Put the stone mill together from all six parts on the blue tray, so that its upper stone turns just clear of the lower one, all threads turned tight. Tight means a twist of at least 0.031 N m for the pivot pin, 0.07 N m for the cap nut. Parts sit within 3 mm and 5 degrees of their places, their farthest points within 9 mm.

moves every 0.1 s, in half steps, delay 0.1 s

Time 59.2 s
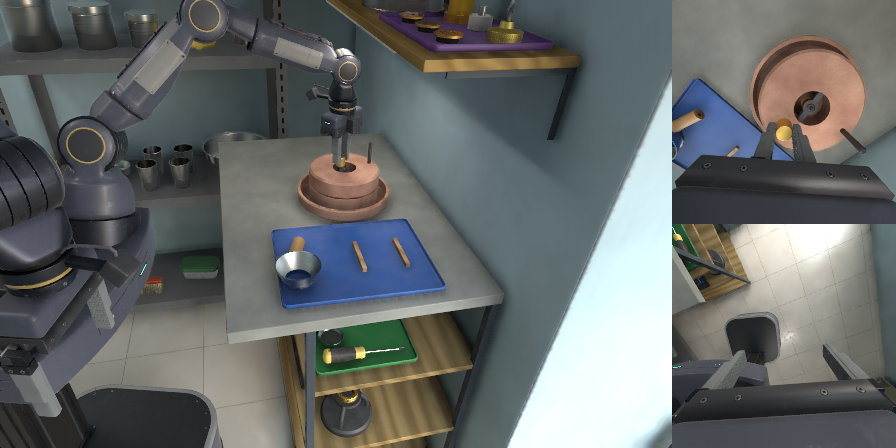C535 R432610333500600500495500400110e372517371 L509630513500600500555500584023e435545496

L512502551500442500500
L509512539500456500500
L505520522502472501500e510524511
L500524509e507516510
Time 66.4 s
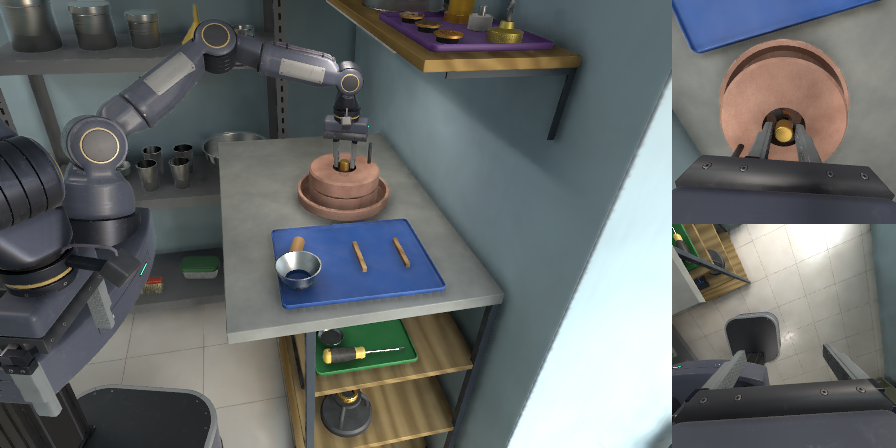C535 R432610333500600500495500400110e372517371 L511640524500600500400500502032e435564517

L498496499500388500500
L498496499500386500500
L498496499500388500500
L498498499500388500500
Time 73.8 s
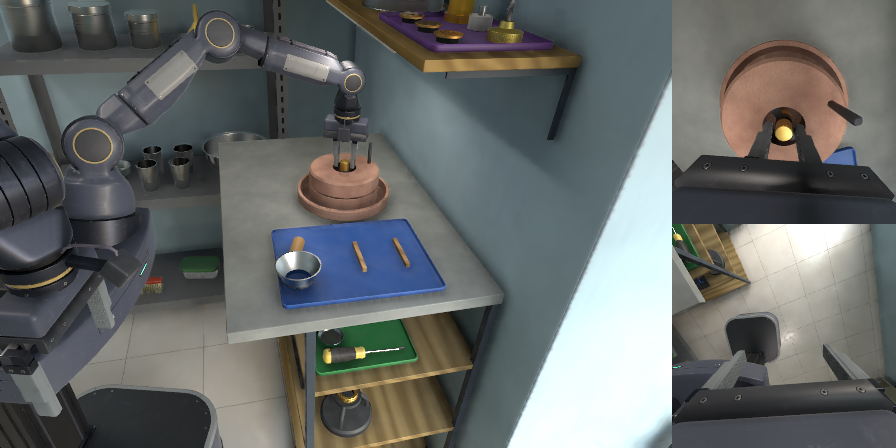C535 R432610333500600500495500400110e372517371 L511640524500600500600500491032e439557506

L498498499501468498500
hold
hold
hold
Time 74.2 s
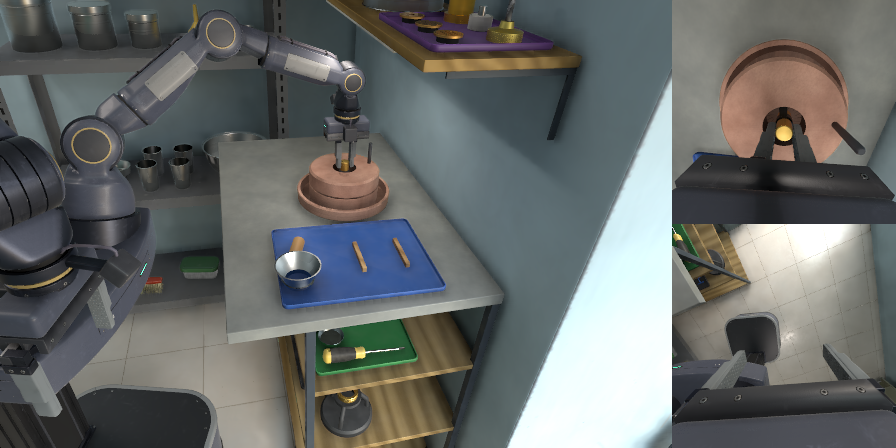C535 R432610333500600500495500400110e372517371 L511640524500600500597500525023e439556504

L498498499500504500500
L498498499500538500500
L498498499500580500500
L498498499500606500500
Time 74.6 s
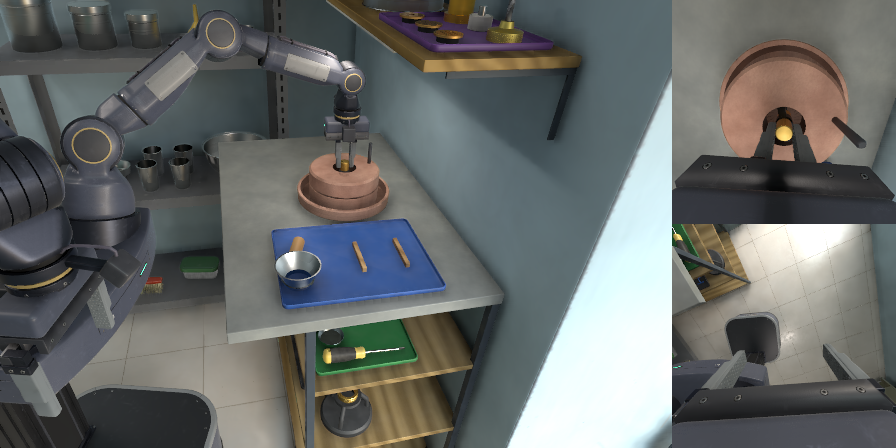C535 R432610333500600500495500400110e372517371 L511640524500600500600500507023e439556505

L498498499500614500500
L498498499500610500500e493512521
L498498499500614500500
L498498499500612500500
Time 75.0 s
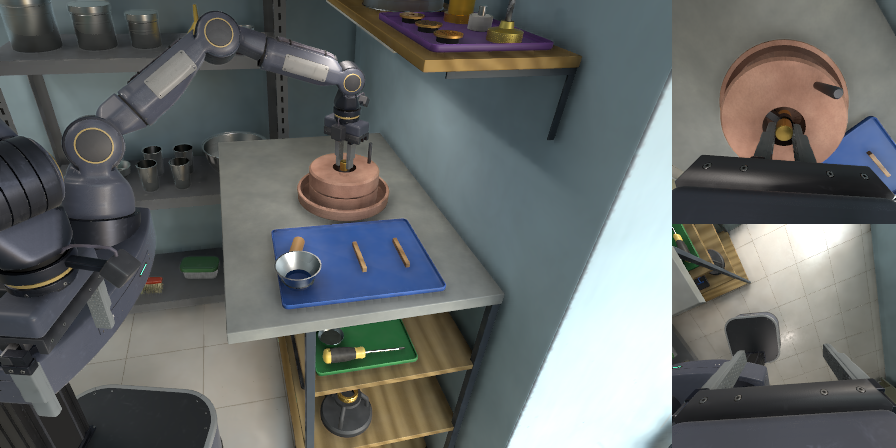C535 R432610333500600500495500400110e372517371 L511640524500600500574500433023e438558508

L498498499500614500500
L498498499500614500500
L499498497500612500500
L499498497500614500500
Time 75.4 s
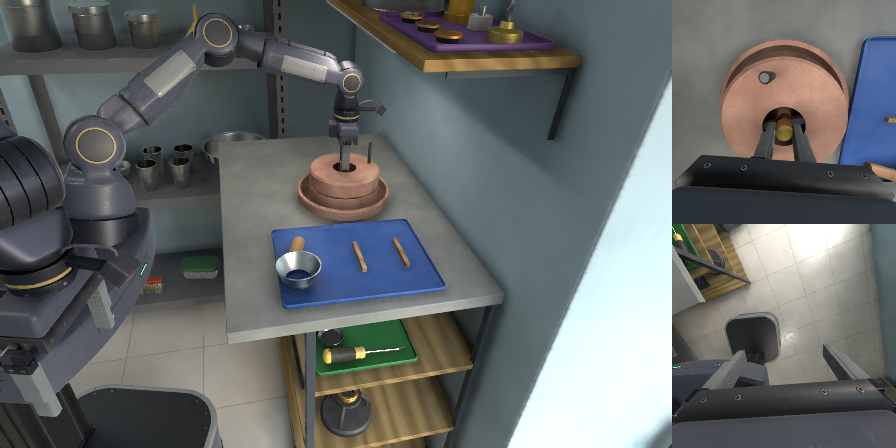C535 R432610333500600500495500400110e372517371 L511640524500600500500500400023e437560511

L499498497500610500500e495514515
L499498497500612500500
L499498497500612500500
L499498497500614500500
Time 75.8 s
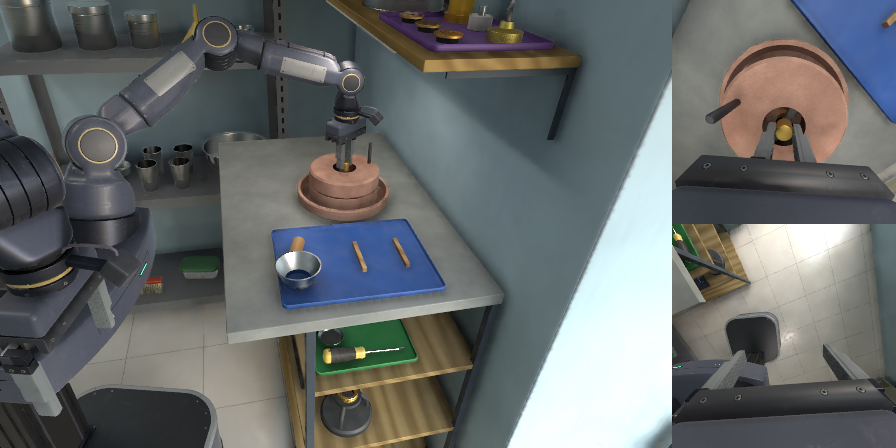C535 R432610334500600500495500400110e372517371 L511640524500600500428500431023e436562515

L499498497500612500500
L499498497500612500500
L497498497498612499500e495516515
L497498497498614499500
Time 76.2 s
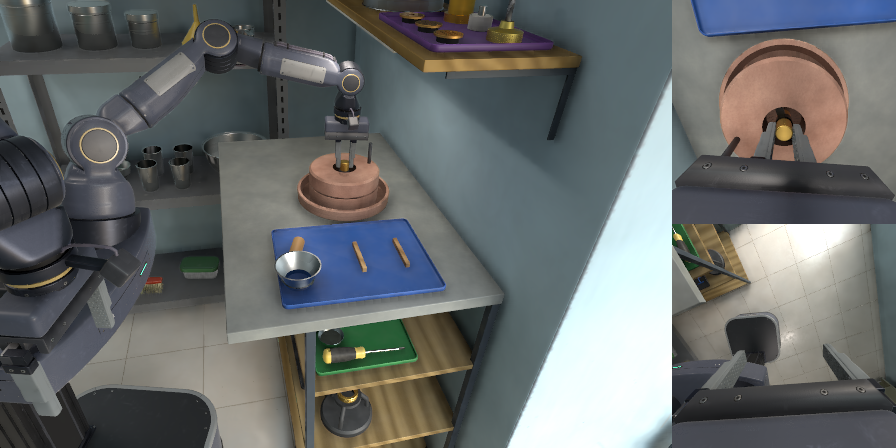C535 R432610334500600500495500400110e372517371 L511640524500600501400500506023e435564517

L497498497500612500500
L497498497500612500500
L497498497500610500500
L497498497500574500500
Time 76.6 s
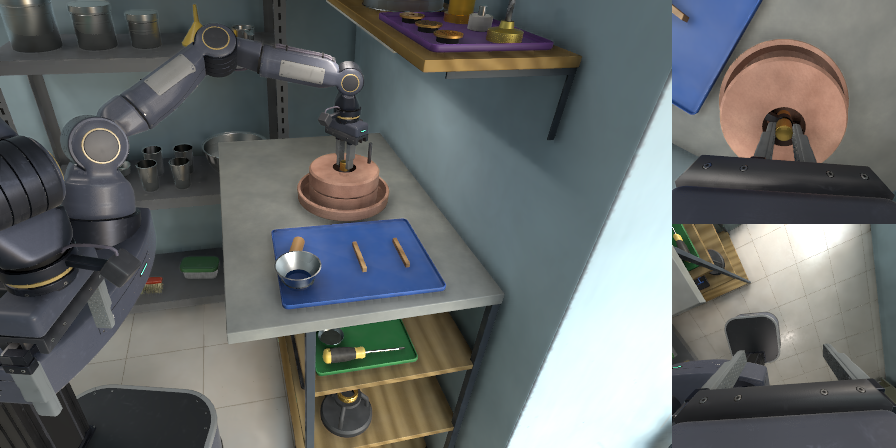C535 R432610333500600500495500400110e372517371 L511640524500600500436500577023e434567519

L497498497500534500500
hold
hold
L497498497500498500510
L497498497500498500509
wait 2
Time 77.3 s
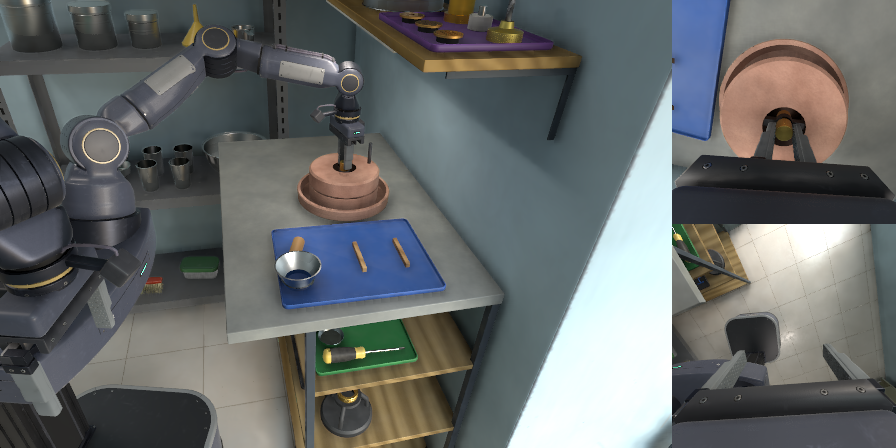C535 R432610334500600500495500400110e372517372 L511640524500600500457500590023e434567520

hold
hold
L497496501500496500500
L498498499500462500500e499504502
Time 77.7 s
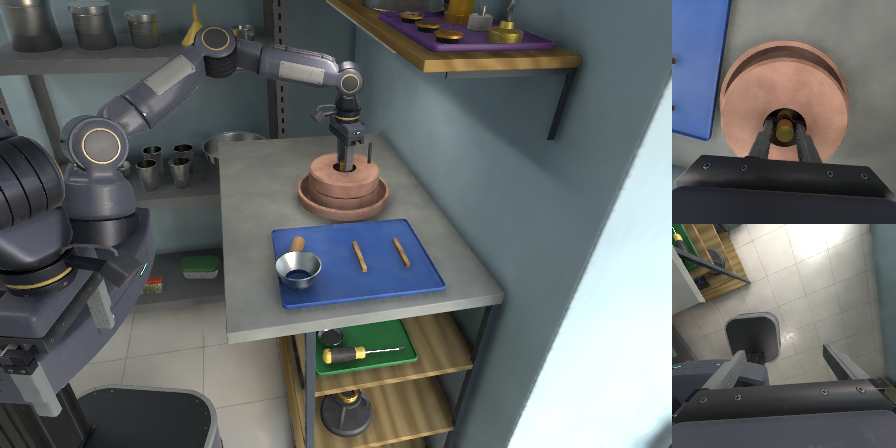C535 R432610333500600500495500400110e372517371 L511640524500600500456500590032e434567520

L498498499500418500500
L498498499500392500500
L498496499500384500500
L496498498500384500500
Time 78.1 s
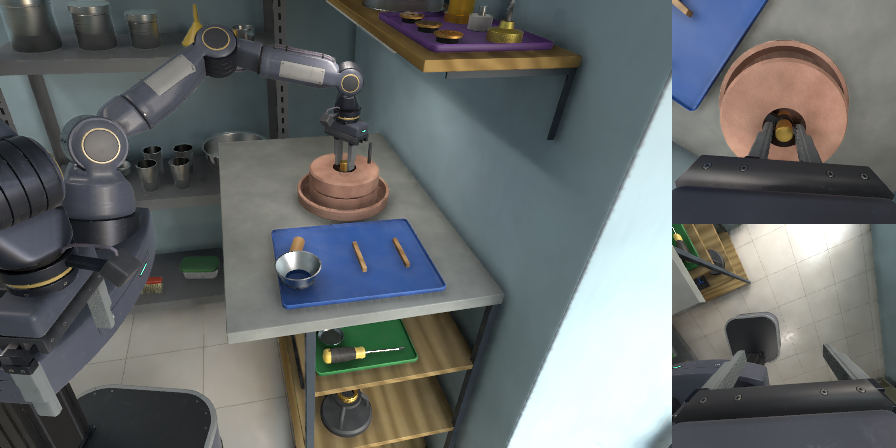C535 R432610333500600500495500400110e372517371 L511640524500600500419500558032e434567519

L496498498500382500500
L499498497500384500500
L499496497500386500500e504492491
L498498499500382500500
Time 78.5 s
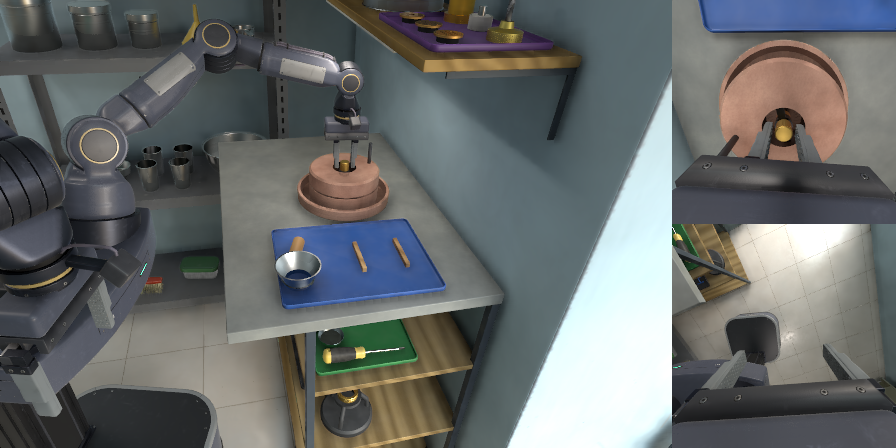C535 R432610333500600500495500400110e372517371 L511640524500600500402500479032e435564516

L498498499500384500500
L498498499500386500500
L498496499500384500500
L496498498500386500500e503492488
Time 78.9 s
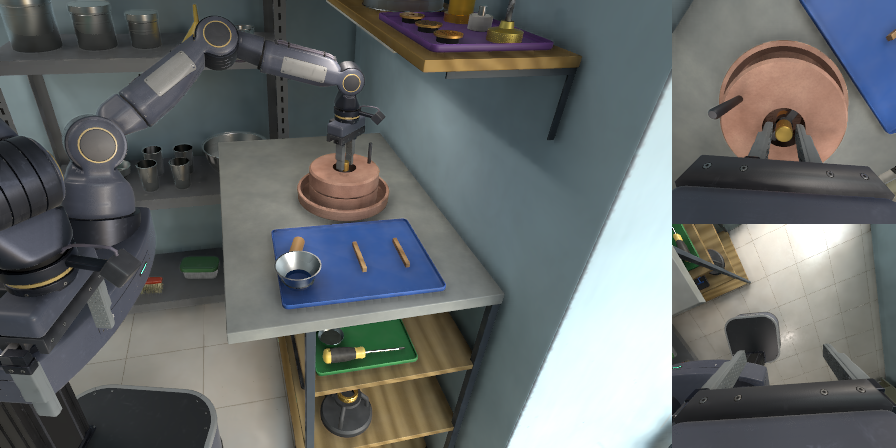C535 R432610333500600500495500400110e372517371 L511640524500600500452500412032e436561514

L498498499500382500500
L498498499500384500500
L499496497500384500500
L497498497500386500500
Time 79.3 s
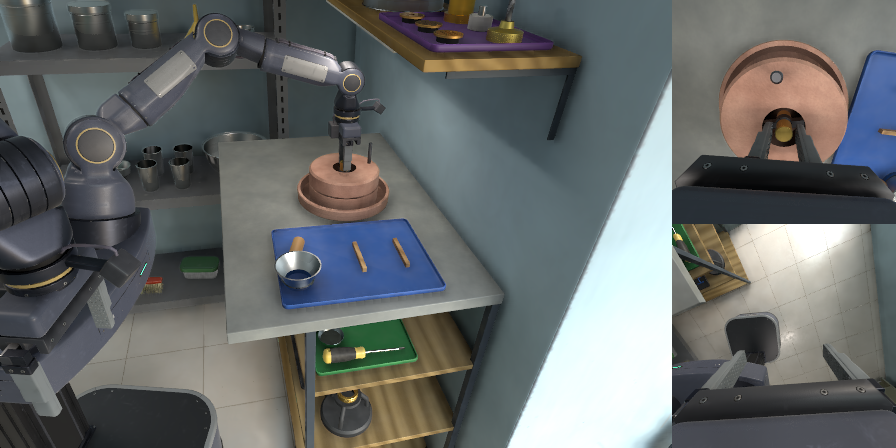C535 R432610333500600500495500400110e372517371 L511640524500600500534500406032e437559511

L496498498500386500500e506494487
L498498499500384500500
L498498499500384500500
L498498499500386500500
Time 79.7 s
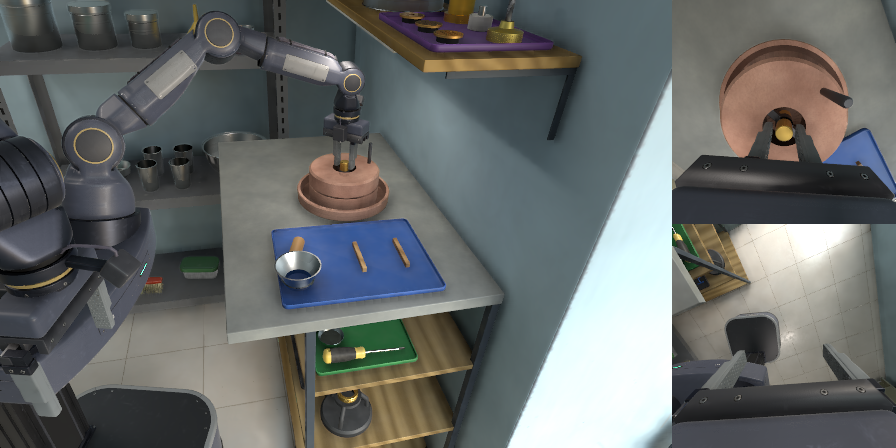C535 R432610333500600500495500400110e372517371 L511640524500600500593500463032e438557507

L498498499500386500500
L498498499500422500500
hold
L498498499500494500500
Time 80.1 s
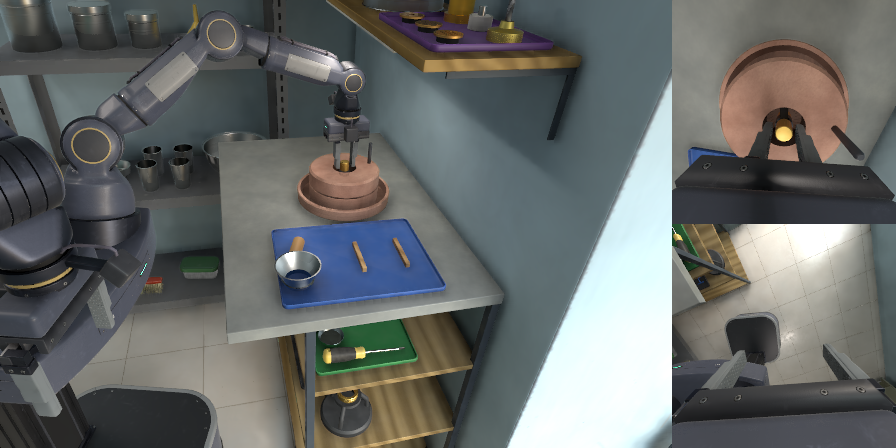C535 R432610333500600500495500400110e372517371 L511640524500600500594500535032e440556504

hold
L498498499501500498486
hold
hold
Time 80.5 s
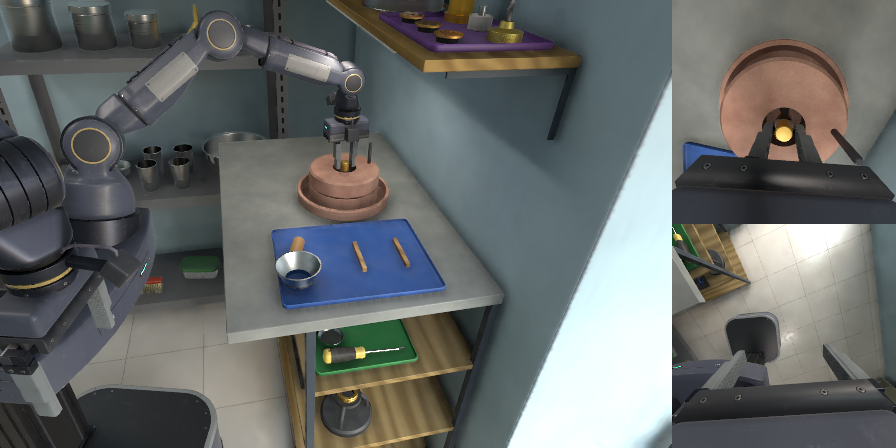C535 R432610333500600500495500400110e372517371 L511640524500600500592500538032e440556504

hold
hold
hold
L498498499500504500500
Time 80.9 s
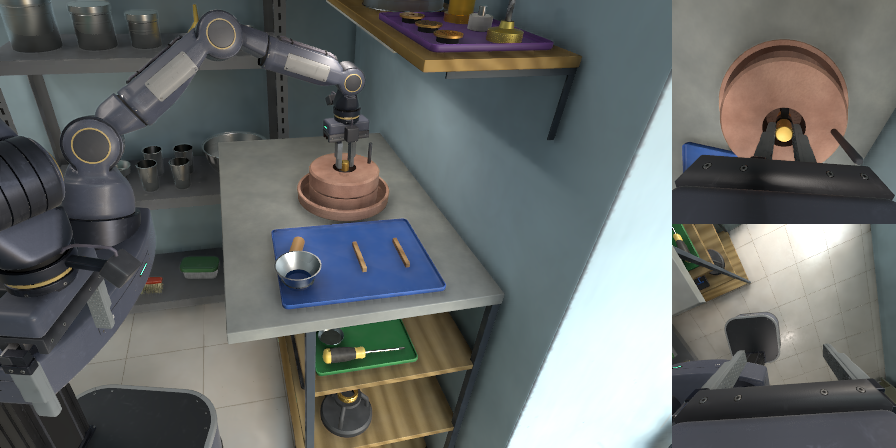C535 R432610333500600500495500400110e372517371 L511640524501600500592499538023e440556504

L498498499500540500494
L496498498502586501500e494508519
L496498498502614501500
L498498499499620502500
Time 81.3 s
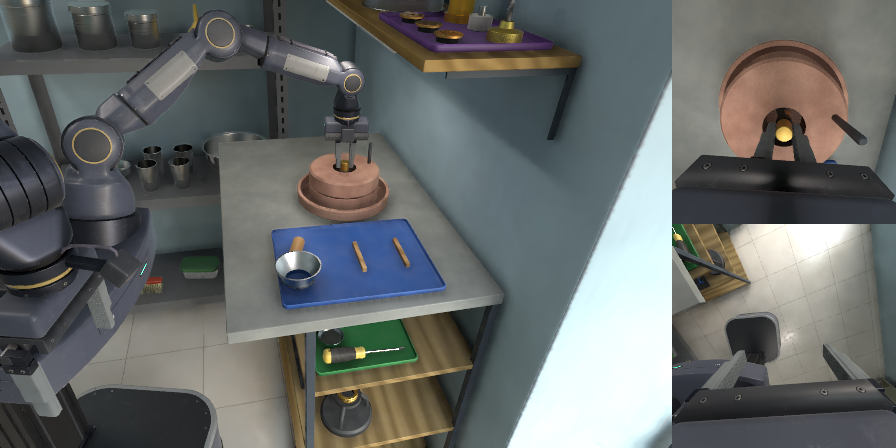C535 R432610333500600500495500400110e372517371 L511640524500600501600500498023e439556505

L499498497499624502500
L499498497500624500500
L499498497500622500500
L498498499500624500500
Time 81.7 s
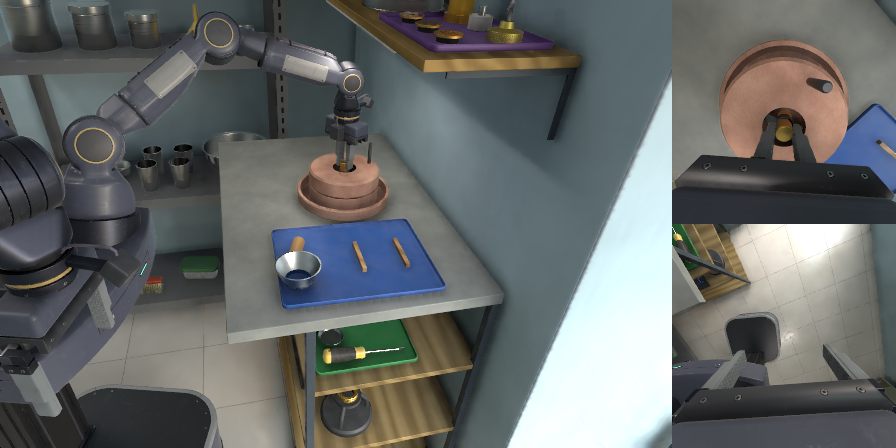C535 R432610333500600500495500400110e372517371 L511640524500600500562500421023e438558509

L498498499500622500500
L499498497500622500500e494516519
L499498497500620500500
L499498497500622500500
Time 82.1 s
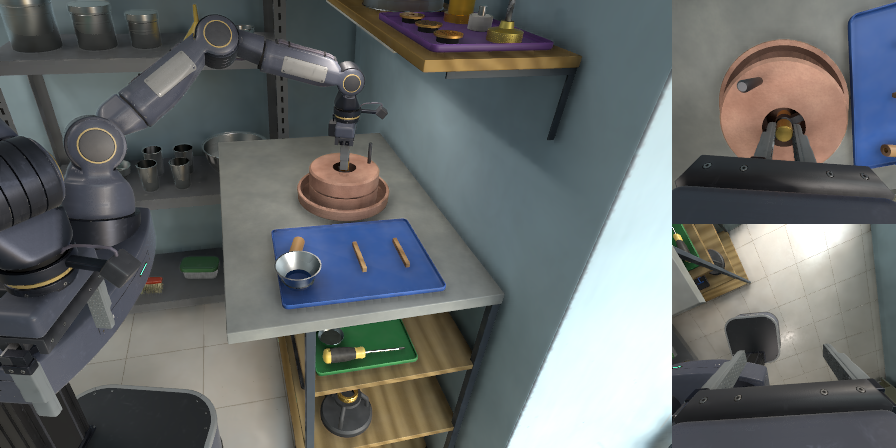C535 R432610333500600500495500400110e372517371 L511640524500600500478500403023e436561513

L499498497501624498500
L499498497501624498500
L499498497500624500500
L499498497500624500500e495516515
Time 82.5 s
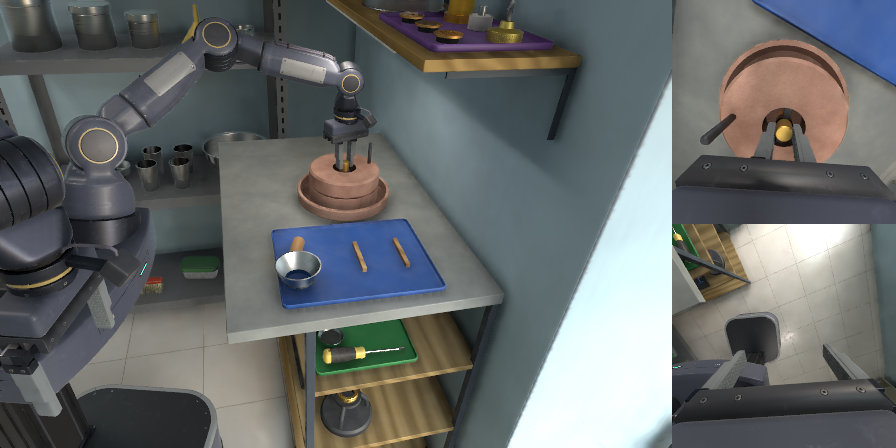C535 R432610333500600500495500400110e372517371 L511640524500600500410500456023e435563515

L499498497500622500500
L499498497500620500500
L499498497500608500500
L497498497500590500500
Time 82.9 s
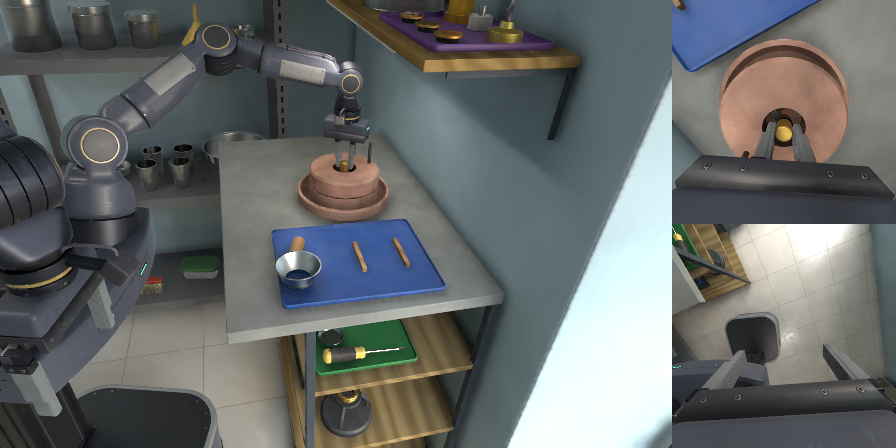C535 R432610334500600500495500400110e372517371 L511640524500600500409500541023e435566518

L497498497498570499500
L498498499500554500500
L498498499500538500500
L499498497500528500500e499510506
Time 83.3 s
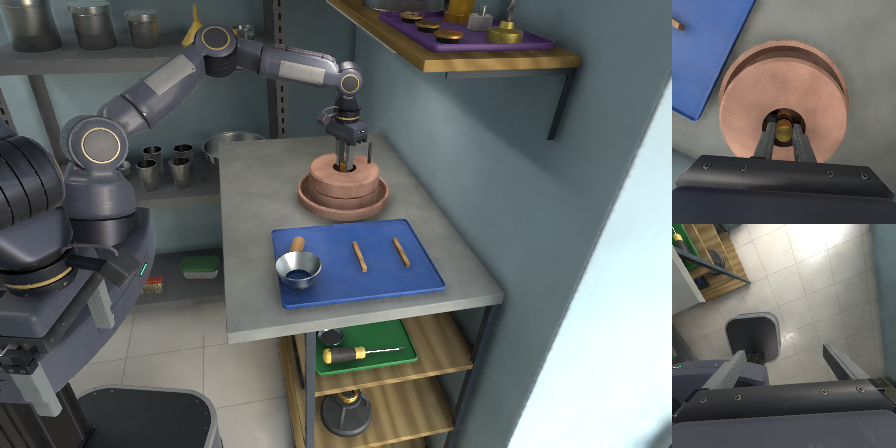C535 R432610333500600500495500400110e372517371 L511640524500600500437500577024e434567519

L499498497500516500500
hold
hold
L499498497501500498515
hold
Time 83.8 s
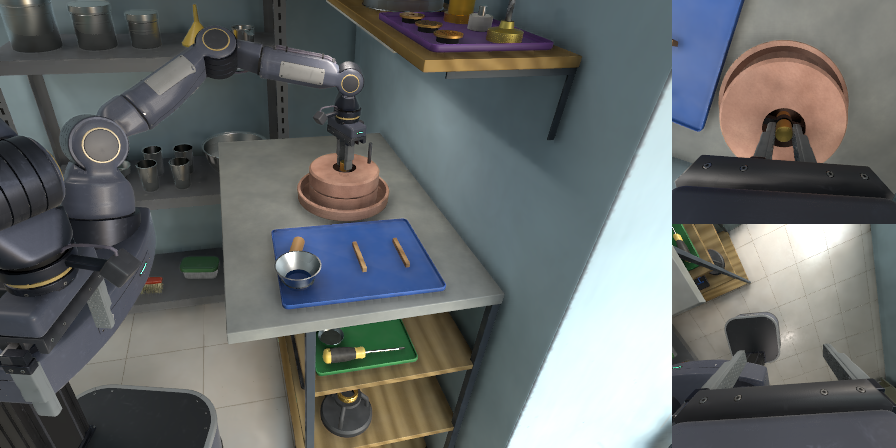C535 R432610333500600500495500400110e373517371 L511640524499600500444499583023e434568520

hold
L498498499
L497496501
L496484500
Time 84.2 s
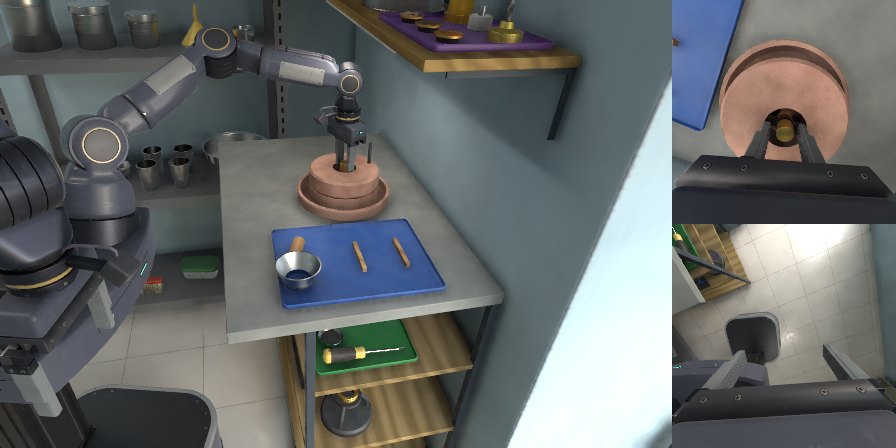C535 R432610333500600500495500400110e372517371 L511640524500600500444500583038e434568520

L497468497500498500500
L493460486497484503500
L486462474496464505500
L478470461492440507500
